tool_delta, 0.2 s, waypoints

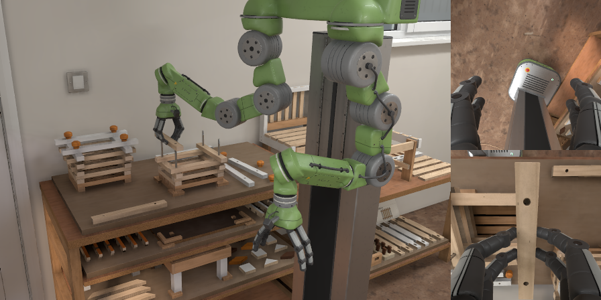R -217 543 1694, 0 100 -1, -85 0 -53, 22, tips 19 -17 146, 18 21 146, -18 19 146, -18 -19 146. L 157 660 1059, 0 100 0, -78 0 63, 126, tips 18 74 147, 18 -74 147, -18 -74 147, -18 74 147. Base. Camera 770, 0 33 95, 100 -1 0

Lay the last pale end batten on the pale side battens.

R500500504500500500485t500520491i500472487m500470486r500527487 B500500500
